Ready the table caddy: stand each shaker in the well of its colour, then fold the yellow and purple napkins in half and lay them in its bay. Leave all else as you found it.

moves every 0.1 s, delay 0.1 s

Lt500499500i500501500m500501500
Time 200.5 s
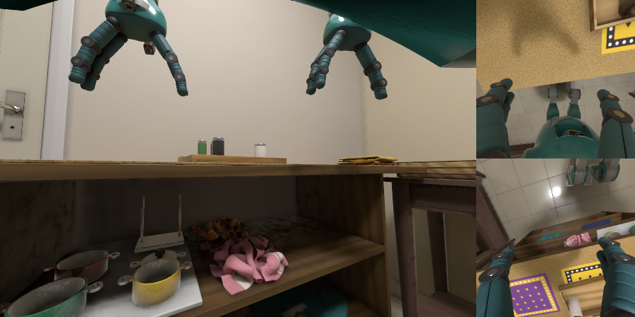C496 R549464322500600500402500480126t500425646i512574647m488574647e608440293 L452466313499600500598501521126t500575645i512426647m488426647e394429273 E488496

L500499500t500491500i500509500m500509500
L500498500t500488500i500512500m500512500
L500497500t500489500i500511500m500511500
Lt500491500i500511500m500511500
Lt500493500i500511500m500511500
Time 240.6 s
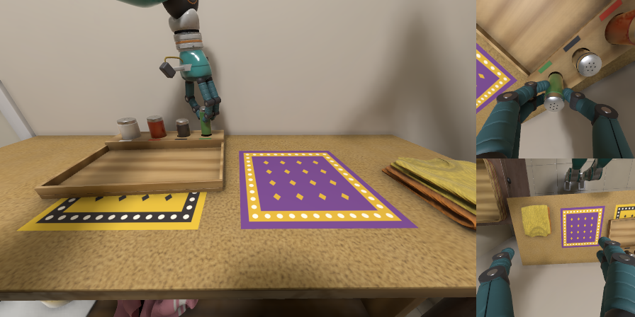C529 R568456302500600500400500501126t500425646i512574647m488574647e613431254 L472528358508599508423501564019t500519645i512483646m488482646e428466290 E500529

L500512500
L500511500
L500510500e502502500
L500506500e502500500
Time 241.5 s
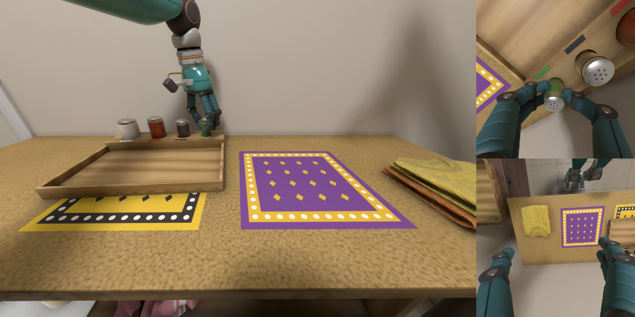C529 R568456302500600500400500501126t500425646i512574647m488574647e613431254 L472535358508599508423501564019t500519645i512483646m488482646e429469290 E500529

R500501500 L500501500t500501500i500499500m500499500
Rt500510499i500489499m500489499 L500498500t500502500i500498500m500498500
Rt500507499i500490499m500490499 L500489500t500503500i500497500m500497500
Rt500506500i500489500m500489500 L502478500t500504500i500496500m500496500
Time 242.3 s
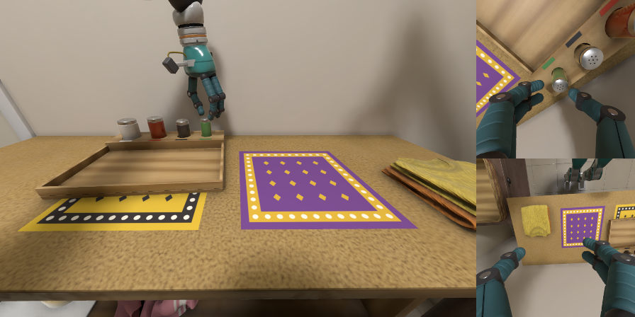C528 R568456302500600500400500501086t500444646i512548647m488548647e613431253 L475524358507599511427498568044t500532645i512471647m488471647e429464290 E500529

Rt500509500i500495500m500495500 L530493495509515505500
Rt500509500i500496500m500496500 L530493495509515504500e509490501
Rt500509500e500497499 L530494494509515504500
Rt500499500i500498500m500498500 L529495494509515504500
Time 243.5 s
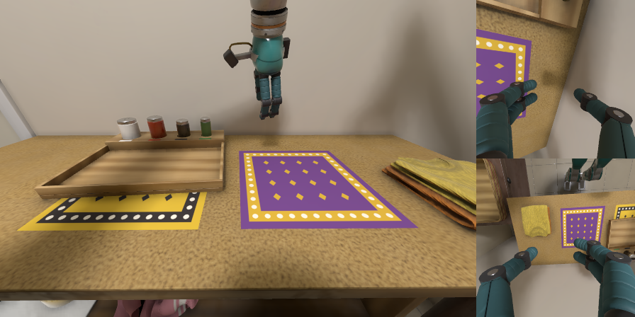C529 R568456302500600500400500501056t500463645i512536646m488536646e613430253 L513519352508589545486456589057t500537645i512463646m488463646e443458290 E500529

L529511495510515504500e517503498
L529512495510515504500e517503498
L528511495509514504500
L527512495508514504500
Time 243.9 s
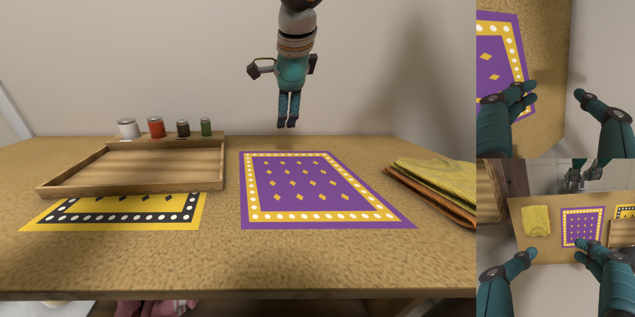C529 R568456302500600500400500501057t500463645i512537647m488537647e613430253 L526523350514582555509443582057t500537645i512463646m488463646e451460289 E500529

L522508498507512503500
L516506498505508502500
L508504498503504501500
hold
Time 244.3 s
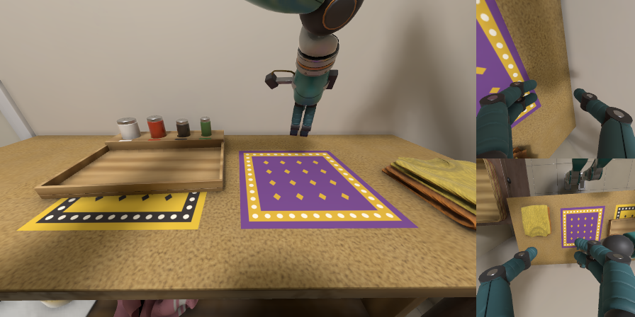C529 R568456302500600500400500501057t500463645i512537647m488537647e613430253 L536527348520577560525437573057t500537645i512463646m488463646e457463288 E500529

hold
hold
B498502500
B492506498
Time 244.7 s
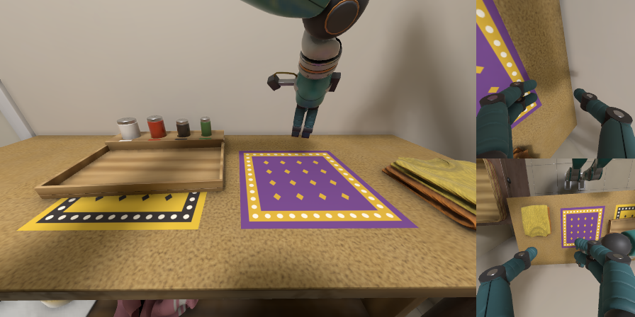C529 R568456302500600500400500501057t500463645i512537647m488537647e613430253 L537528348521577561526436572057t500537645i512463646m488463646e457463288 E500529

B484513496
B477520494
B470525493
B464529492
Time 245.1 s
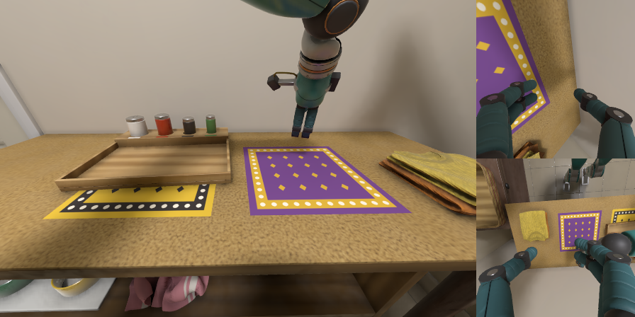C529 R568456302500600500400500501057t500463645i512537647m488537647e614430255 L536528348521577561526436572057t500537645i512463646m488463646e458463289 E500529

B460533491
B458535490
B458535490
B460534490
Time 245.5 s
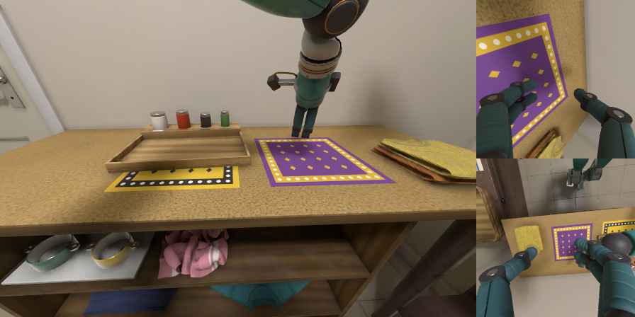C529 R568456302500600500400500501057t500463645i512537647m488537647e615430256 L536528348521577561526436572057t500537645i512463646m488463646e458463290 E500529

B463531491
B467527492
B473522494
L501500501 B480517495
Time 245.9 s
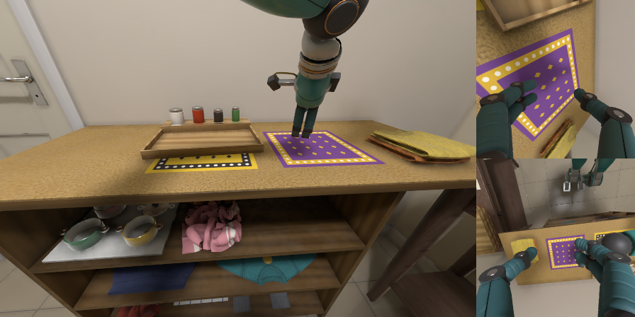C528 R568456302500600500400500501057t500463645i512537647m488537647e615430255 L537527348521577561526436572057t500537645i512463646m488463646e458463290 E500529

B487511497
hold
hold
hold
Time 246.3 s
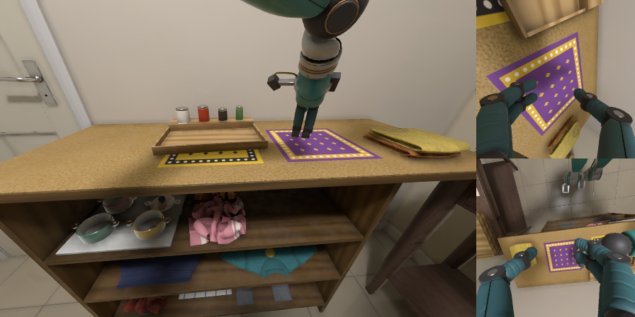C528 R568456302500600500400500501057t500463645i512537647m488537647e614430253 L537527348521577561526436572057t500537645i512463646m488463646e457463288 E500529

hold
hold
hold
hold
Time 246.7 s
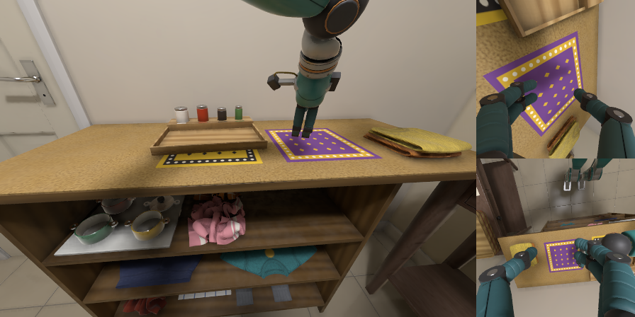C528 R568456302500600500400500501057t500463645i512537647m488537647e614430253 L537527348521577561526436572057t500537645i512463646m488463646e457463288 E500529

hold
hold
hold
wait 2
R499501500500498501500
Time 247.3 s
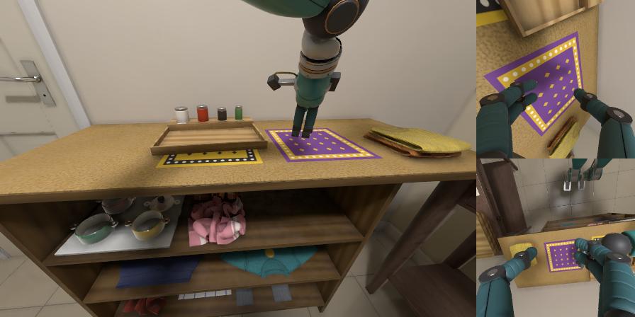C528 R568456302500600500400500501057t500463645i512537647m488537647e613430253 L537528348521577561526436572057t500537645i512463646m488463646e457463288 E500529

R497502501499496502500
R495503501499495503500
R494504501499493504500
R493505500499491505500
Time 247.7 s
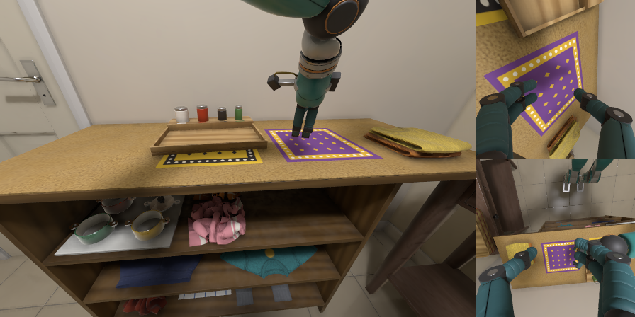C529 R566457302497600499400497496057t500463645i512537647m488537647e613431254 L537528348521577561526436572057t500537645i512463646m488463646e457463288 E500529

R491505501499489506500e502502499
R490505502499488507500e501500499
R488506503500487508500e501502500
R486507503500485509500e501505502
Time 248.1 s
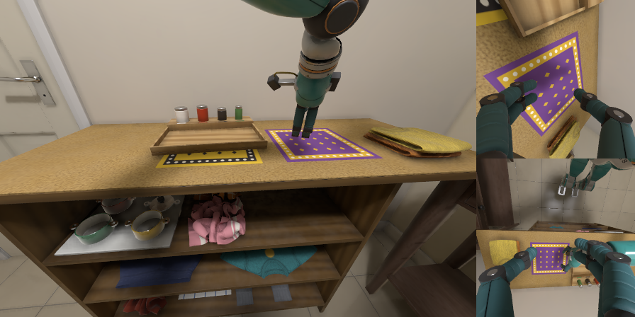C529 R563459303489599496403488480057t500463645i512537647m488537647e614431254 L537527348521577561526436572057t500537645i512463646m488463646e457463288 E500529

R485507504501484511500e501503501
R483508506501484513500e501505502
R482509508503484514500e501506503
R480509510504483514500e500506504
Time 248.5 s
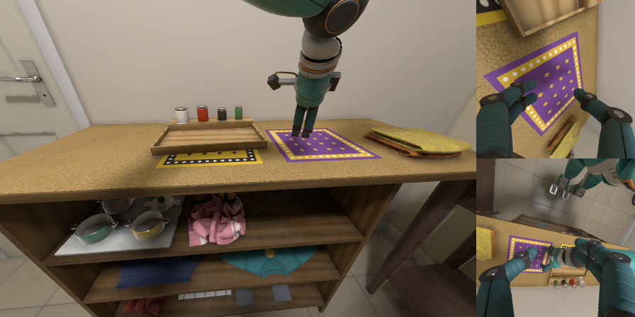C528 R556462305474596493413474458057t500463645i512537647m488537647e614433255 L537527348521577561526436572057t500537645i512463646m488463646e457463288 E500529

R479508512506483515500e500508505
R478509514508483517500e501510505
R479508516509484518500e501509504
R479508519511485518500e500509505
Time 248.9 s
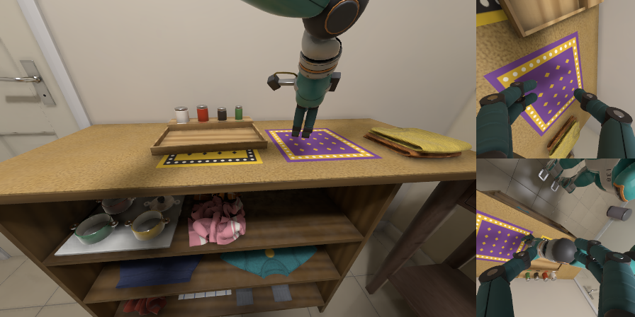C529 R546466310455589493434461436057t500463645i512537647m488537647e614437257 L537528348521577561526436572057t500537645i512463646m488463646e457463288 E500529

R479507521513486518500e500509505
R481508523515488518500e501510504
R483507526518490518500e502513504
R485506528520492517500e501512504
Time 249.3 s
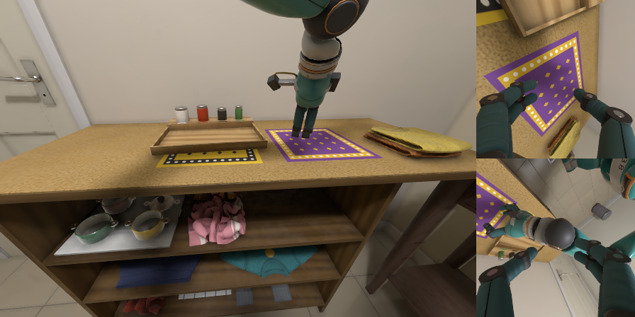C529 R537469319434575496460461417057t500463645i512537647m488537647e614440259 L537528348521577561526436572057t500537645i512463646m488463646e457463288 E500529

R488509531521494516500e501514505
R491508533522496515500e501512504
R496512535523499512500e501514504
R500510537525501510500e501514503
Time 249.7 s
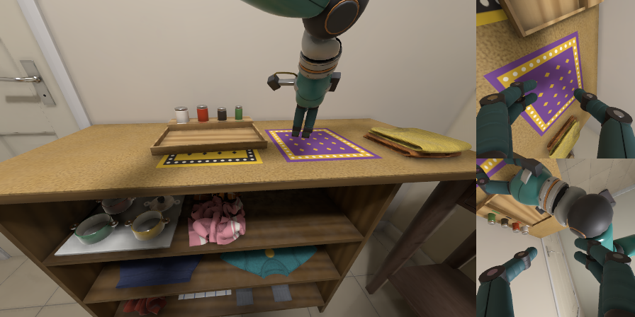C528 R531472332418557510476481405057t500463645i512537647m488537647e614446262 L537528348521577561526436572057t500537645i512463646m488463646e457463288 E500529

R504512538526504508500e501514503
R509519540526506505500e502515502
R515519540526508501500e502515502
R519520538525510498500e502514501
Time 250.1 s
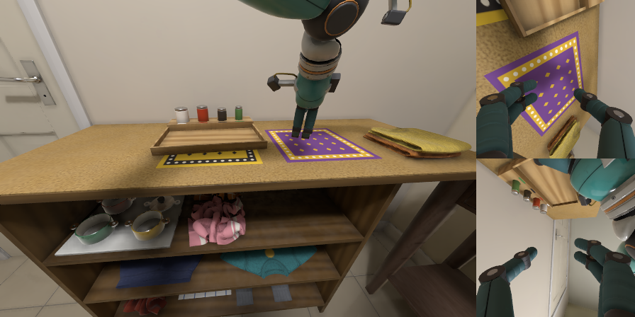C528 R533478350414540532472515405057t500462645i512537647m488537647e614452263 L537528348521577561526436572057t500537645i512463646m488463646e457463288 E500529

R521518534524511496500e502513500
R522515529522511494500e503511499
R522510525521511494500e503508498
R520504519519510494500e504505496
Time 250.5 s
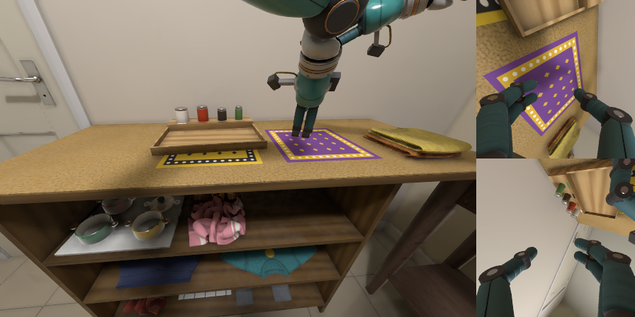C528 R542485365423529556461548422057t500462645i512537647m488537647e615458264 L537527348521577561526436572057t500537645i512463646m488463646e457463288 E500529

R518494513517509494500e505501494
R515491508514508494500e506499493
R514488505512508494500e506497492
R514488503511508493500e506496492
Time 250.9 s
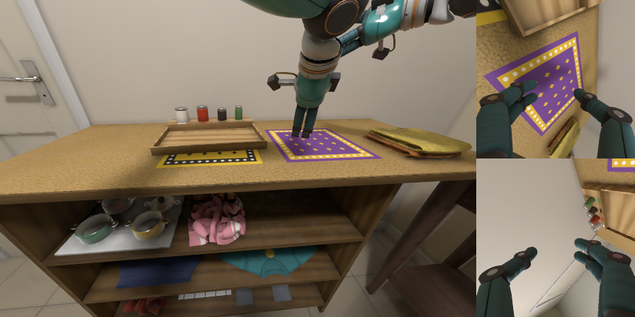C528 R550484372433519572457569442057t500462645i512537647m488537647e617459262 L537528348521577561526436572057t500537645i512463646m488463646e457463288 E500529

R514490501509508492500e506495492
R514499501506507491500e505497493
R514501501504507490500e504497494
R515505500502507489500e504497493
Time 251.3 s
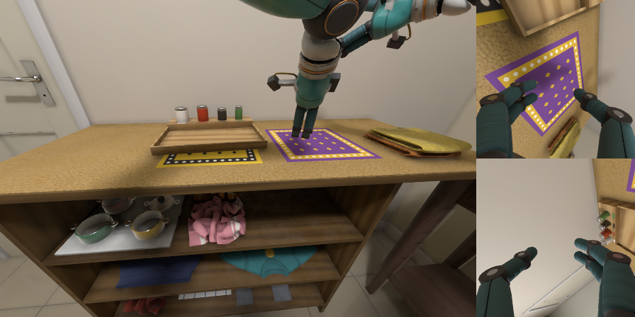C529 R557481373444517581460581456057t500462645i512537647m488537647e619457258 L537528348521577561526436572057t500537645i512463646m488463646e457463288 E500529

R515514498500506488500e504499494
R515518497498505487500e504500495
R514519496497504486500e503499495
R513525494495503486500e503501496
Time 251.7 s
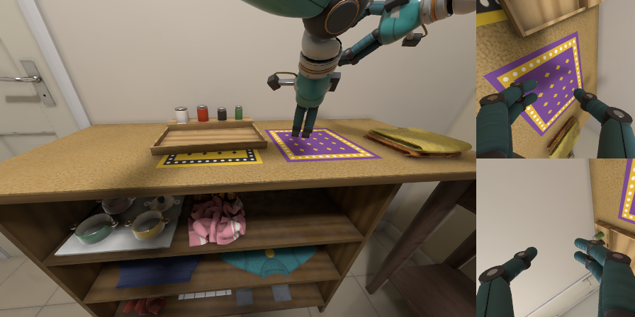C529 R564485372456525586471587460057t500462645i512537647m488537647e621456256 L537527348521577561526436572057t500537645i512463646m488463646e457463288 E500529

R512522492494502486500e503499495
R511528490492501486500e502501497
R509526489492500487500e502500497
R508527488492498487500e501501499
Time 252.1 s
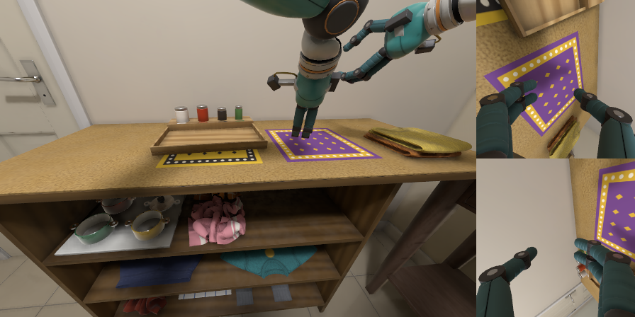C529 R569497369466541584488587452057t500462645i512537647m488537647e622457254 L537528348521577561526436572057t500537645i512463646m488463646e457463288 E500529

R508529487491497487500e501502499
R508526487491497489500e501502499
R507526486491497490500e501502499
R506525486491496490500e501503499
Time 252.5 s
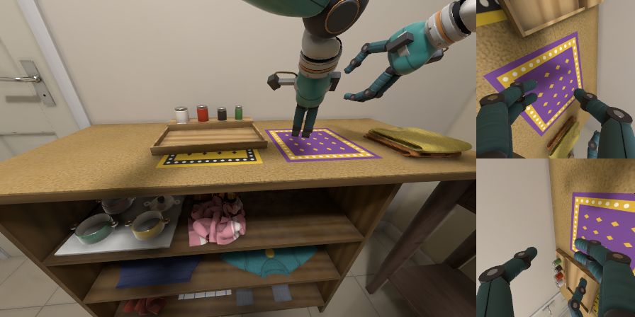C529 R573509363472558577505581441057t500462645i512537647m488537647e623458253 L537527348521577561526436572057t500537645i512463646m488463646e457463288 E500529

R505521486492496491500
R504519487493496493500
R503518488493497494500
R503514490494497495500
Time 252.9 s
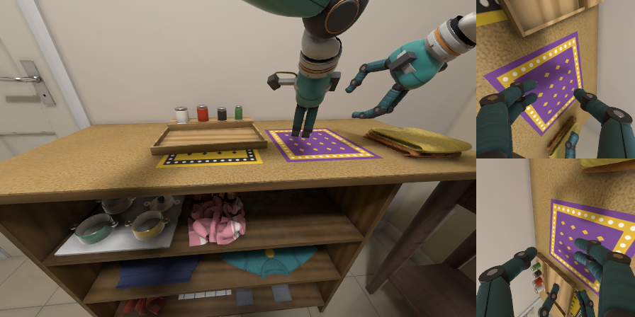C529 R575519356476570567519571433057t500462645i512537647m488537647e623458253 L537528348521577561526436572057t500537645i512463646m488463646e457463288 E500529

R502511492496497496500
R502508494497498497500
R501505496
R500502498499499500500
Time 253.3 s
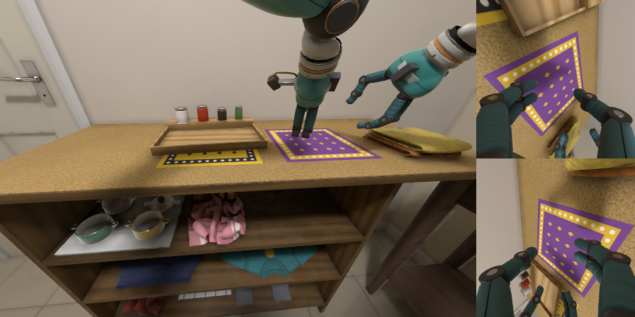C529 R577524352478576561526565429057t500462645i512537647m488537647e623459253 L537528348521577561526436572057t500537645i512463646m488463646e457463288 E500529

hold
hold
hold
R500508500
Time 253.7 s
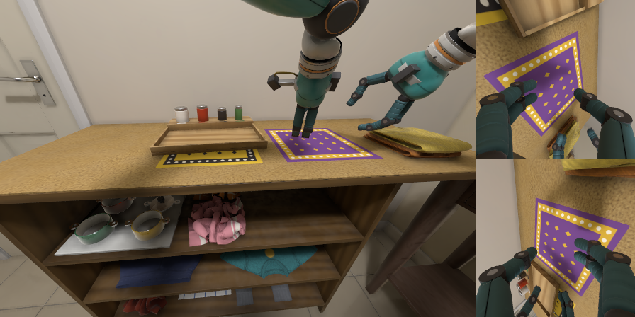C529 R577525352477576560527565428057t500462645i512537647m488537647e623459253 L537528348521577561526436572057t500537645i512463646m488463646e457463288 E500529

R501517499500500499500 L500502500
R502524498499500499500 L500510500
R502526499 L500519500
R501525499 L499525500500500499500
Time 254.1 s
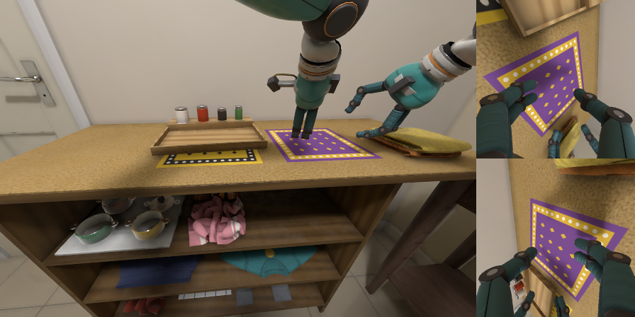C529 R577531351478577560527564428057t500462645i512537647m488537647e623461254 L537529348521577561526436572057t500537645i512463646m488463646e457464288 E500529

R501522499500500499500 L499527500501500499500
R501516499 L499520500
R500511498 L500513498
R500505493 L500506493
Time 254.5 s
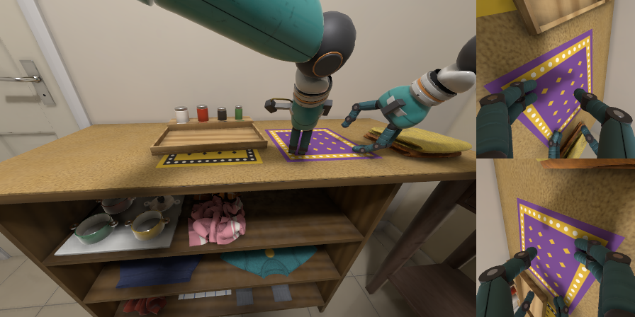C529 R578541351478577560528563428057t500462645i512537647m488537647e622466255 L536539348521576561526435572057t500537645i512463646m488463646e458471288 E500529

R499504486 L499503486
R499503479i500503500m500503500 L499502480
R499502475i500505500m500505500 L498502476i500496501m500496501
R499502474i500506500m500506500 L498501474m500495501
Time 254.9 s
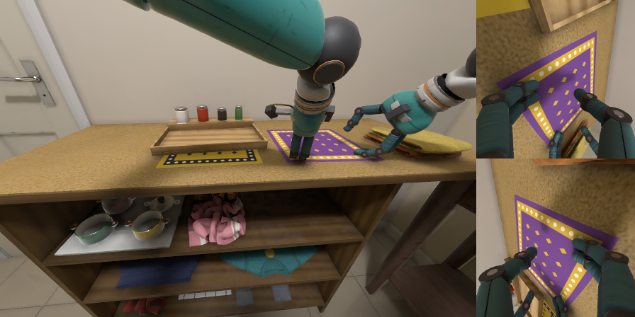C529 R577541346478577560528564428053t500462645i512533646m488533646e624465252 L536541343522576561526435571054t500537645i512466646m488467646e456471288 E500529

R499502474i500507500m500507500 L498501474i500494501m500494501
R499502474i500507500m500508500 L498502475m500493501
R499502474i500508501m500508501 L498502474i500493500
R499503474i500508501m500509501 L499502474m500492500
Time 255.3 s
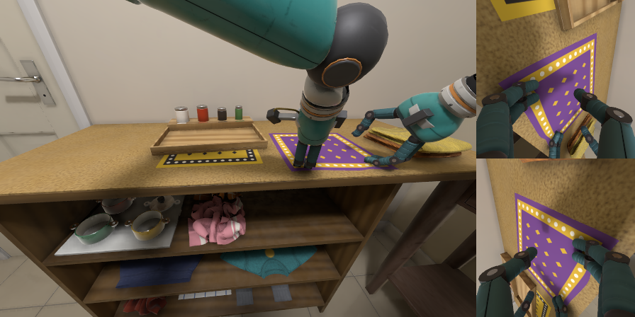C529 R577541336478577560528564429054t500462645i512534646m488534646e628463246 L535540333522576562525435571054t500537645i512466646m488466646e454469289 E500529

R499503474i500509501 L499502475i500492500
R499503478m500509501 L499502478i500492501m500491501
R500502482i500510501m500510501 L499501482i500492501m500491501
R501496485m500510501 L499495486500500500500i500491501m500490501
